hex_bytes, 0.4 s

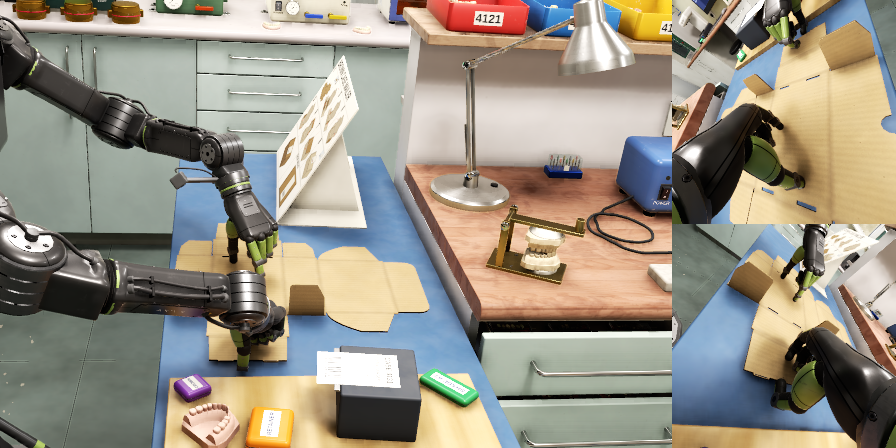R -82 774 1123, 2 99 13, 11 -13 99, 18, tips 16 23 107, 17 69 107, 6 43 74, -10 40 66, -21 39 60. L -108 762 1385, 5 100 3, -60 1 80, 56, tips 15 4 124, 14 -91 126, 6 -44 73, -10 -41 65, -21 -39 59. Base. Camera 778, 3 43 90, 100 -8 0

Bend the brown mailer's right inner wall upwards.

7F88017D8800800800D2080080080080080080080080080080080080080080080080080080080080080069E800800800800800800800800800800800800800800800800800800
